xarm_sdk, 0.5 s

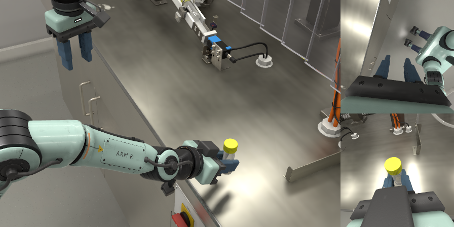R 538 -206 55, 86 12 -50, 14 -99 0, 23. L 291 61 245, 0 0 -100, -96 -26 0, 39. Camera 83 -758 825, 36 65 -67, 89 -46 2
right.set_servo_cartesian([537.9, -205.7, 55.3, -179.6, -59.9, 7.4])
right.set_gripper_position(211)
left.set_servo_cartesian([291.1, 60.7, 245.0, 179.9, 0.1, -74.6])
left.set_gripper_position(355)

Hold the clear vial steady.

right.set_servo_cartesian([454.1, -114.9, 56.1, -179.8, -60.0, 7.4])
right.set_gripper_position(0)
left.set_servo_cartesian([291.1, 60.6, 245.1, 179.9, 0.1, -74.6])
